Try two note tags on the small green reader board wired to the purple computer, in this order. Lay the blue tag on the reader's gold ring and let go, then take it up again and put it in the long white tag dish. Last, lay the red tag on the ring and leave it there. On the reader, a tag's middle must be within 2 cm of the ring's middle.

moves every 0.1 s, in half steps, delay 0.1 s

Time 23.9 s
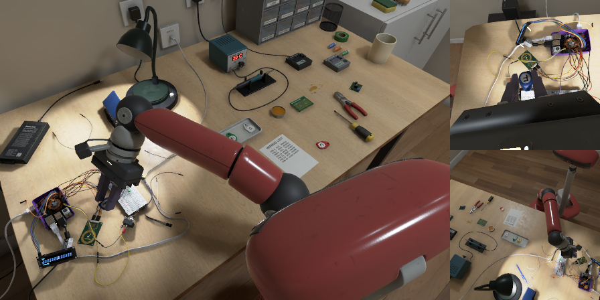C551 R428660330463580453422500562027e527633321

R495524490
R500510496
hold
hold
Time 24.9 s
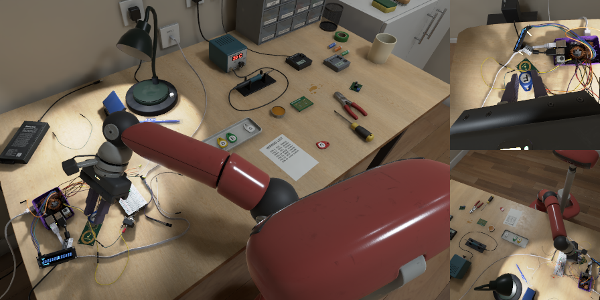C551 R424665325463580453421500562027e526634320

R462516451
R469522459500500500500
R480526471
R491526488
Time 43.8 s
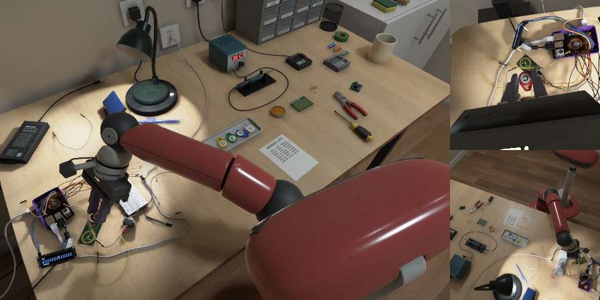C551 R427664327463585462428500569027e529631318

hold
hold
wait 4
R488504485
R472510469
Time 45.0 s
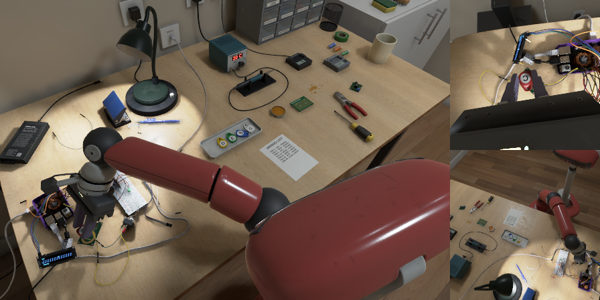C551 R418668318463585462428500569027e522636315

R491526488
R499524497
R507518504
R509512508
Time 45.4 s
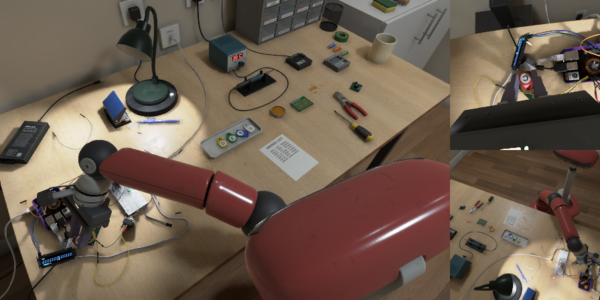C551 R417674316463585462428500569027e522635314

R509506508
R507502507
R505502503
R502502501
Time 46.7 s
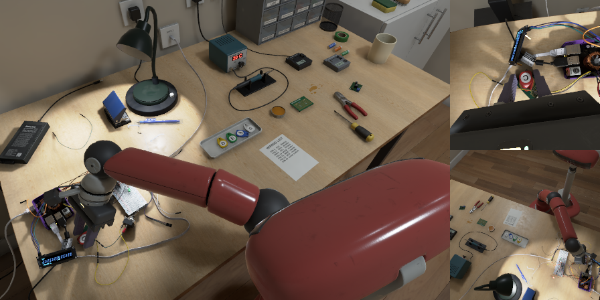C551 R418675318464585462427500569035e523635315

hold
R499490497
R498480496
R502464501
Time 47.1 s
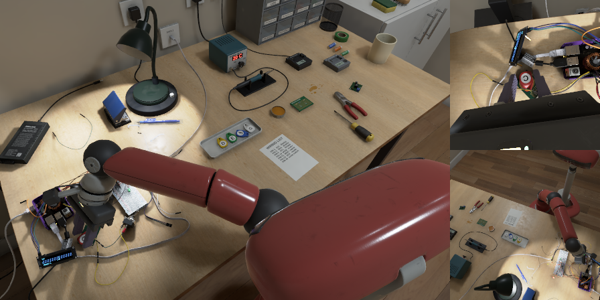C551 R418673318464585461427500569035e522635315

R509452508
R518448513
R519456514
R514472511
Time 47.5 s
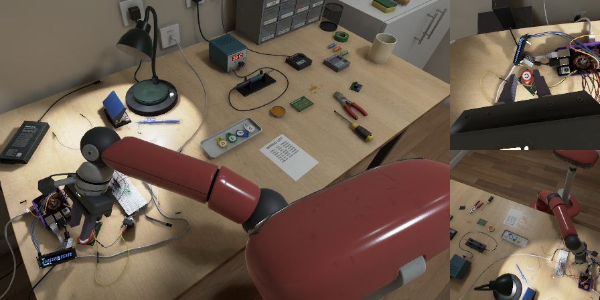C551 R420664320464585462427500569035e523635316

R506488506
hold
R503498499
hold
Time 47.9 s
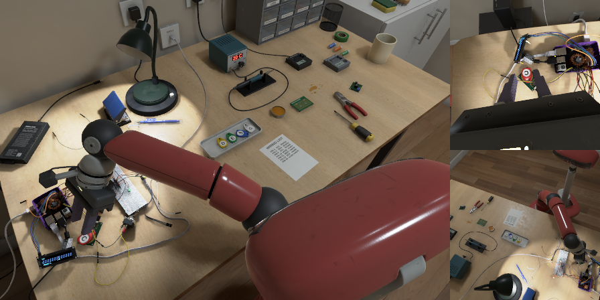C551 R421663321464585461427500569035e522636317

hold
R515488498500500500540
R532476494500500500540
R551460489500500500540
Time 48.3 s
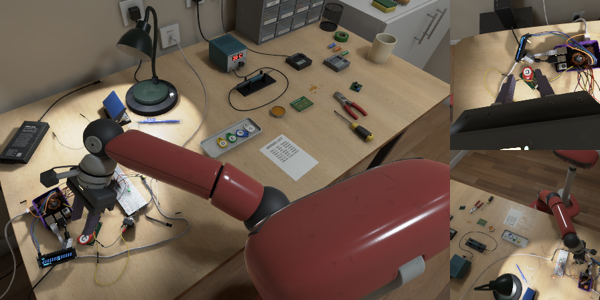C551 R423661320464585461427500569056e525633316

R562452487500500500540
R568448488500500500540
R566452489
R549464493
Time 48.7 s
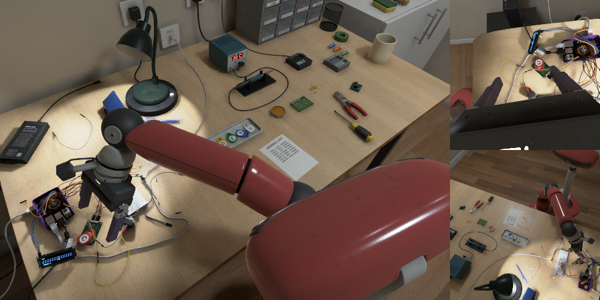C551 R436651318463585461427500569110e538623313

R530476493
R517488496
hold
hold
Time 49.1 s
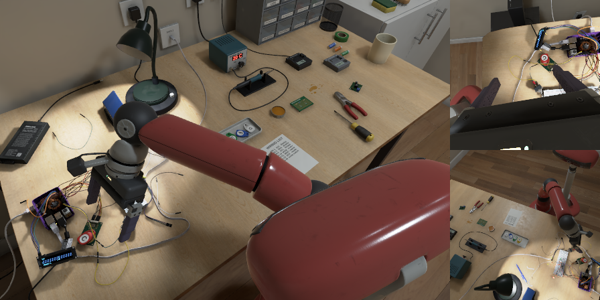C551 R440648317464585461427500569110e541621312

hold
hold
hold
hold
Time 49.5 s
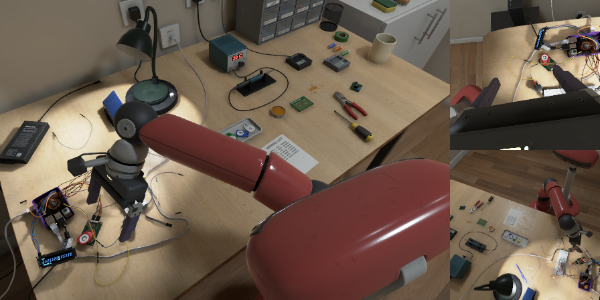C551 R440648317464585461427500569110e541621312

hold
hold
hold
hold
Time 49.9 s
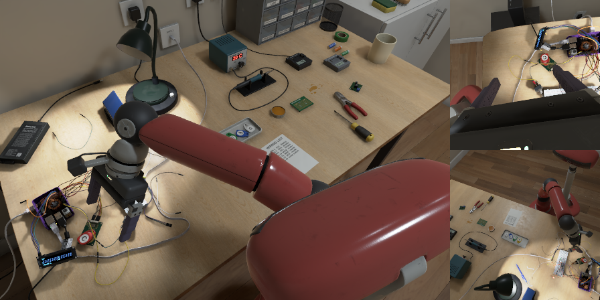C551 R440648317464585461427500569110e541621312

done
